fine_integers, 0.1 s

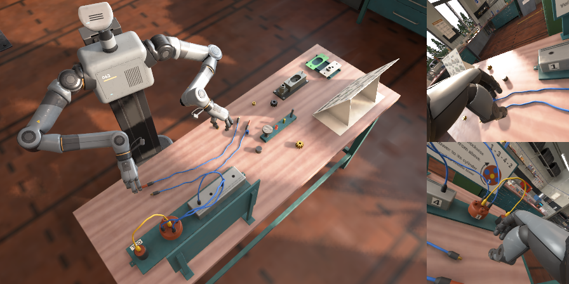R 547 -143 1015, 17 -4 -98, 96 -21 18, 32, tips 17 23 124, 26 71 125, 6 71 125, -13 40 66. L 453 339 1013, 5 5 -100, -63 -77 -7, 32, tips 17 -22 124, 26 -71 125, 6 -71 125, -13 -41 66. Base. Camera 1266 -106 2282, -50 24 -83, 47 88 -3
54715,-14303,101533,23394,18794,1700,3187,1653,2251,12366,2570,7089,12470,560,7088,12461,-1310,4010,6638,45278,33903,101265,-28997,10373,-559,3222,1686,-2243,12357,2573,-7129,12490,560,-7100,12455,-1314,-4056,6635,0,0,0

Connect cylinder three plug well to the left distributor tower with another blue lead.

52956,-12361,100687,22533,18641,207,3219,1663,2193,12367,2589,7177,12474,560,7053,12461,-1336,4075,6565,42897,38546,100594,-28452,9970,1316,3266,1702,-2189,12360,2614,-7131,12489,560,-7026,12473,-1336,-4070,6581,-2,0,-4
